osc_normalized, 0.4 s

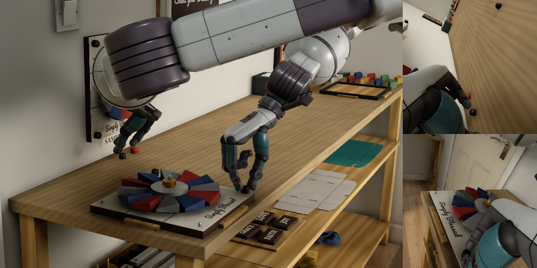R 447 166 43, -16 14 -98, 52 85 4, 1, tips 21 42 153, 24 72 155, 9 54 86. L 807 195 63, 48 11 -87, -26 96 -2, 29, tips 21 -23 153, 22 -91 155, 8 -54 93. Base. Camera -402 1255 531, 65 -72 -27, -74 -67 2

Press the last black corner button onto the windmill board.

[0.000, 0.000, 0.000, 0.000, 0.000, 0.000, 1.00, 0.000, 0.000, 0.000, 0.000, 0.000, 0.000, 0.000, 0.000, 0.000, 0.217, -0.206, -0.036, 0.041, -0.136, -0.007, 0.71, -0.001, -0.031, 0.001, 0.001, 0.018, 0.001, 0.000, 0.000, 0.000, 0.000, 0.000, 0.000]
